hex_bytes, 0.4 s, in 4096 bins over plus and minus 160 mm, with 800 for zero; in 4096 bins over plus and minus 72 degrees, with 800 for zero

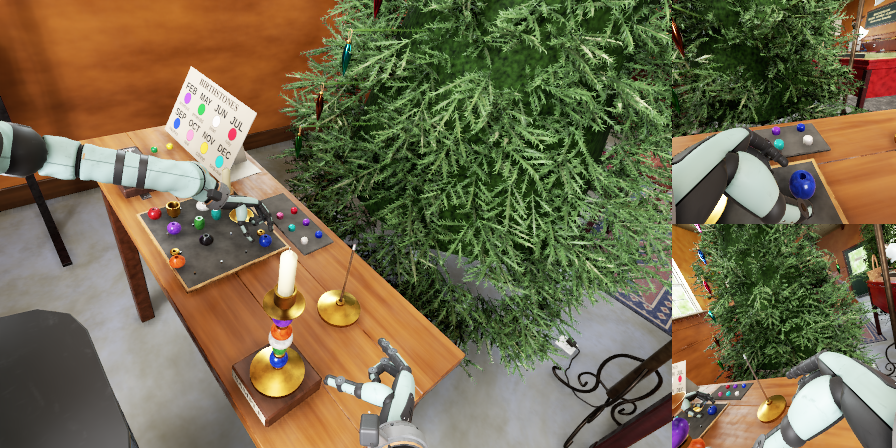R 105 478 282, -59 37 71, 77 0 64, 61, tips 13 -11 103, 13 89 104, 5 36 63. L -85 623 680, 51 75 -43, -64 0 -76, 29, tips 13 -11 105, 13 -67 105, 5 -37 63. Base. Camera 662, 10 64 76, 99 -15 0

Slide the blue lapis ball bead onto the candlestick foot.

8008008008008008004038008008008008008008008008008028018D6800800800C0B7FF7AC800800852800800800800800800800
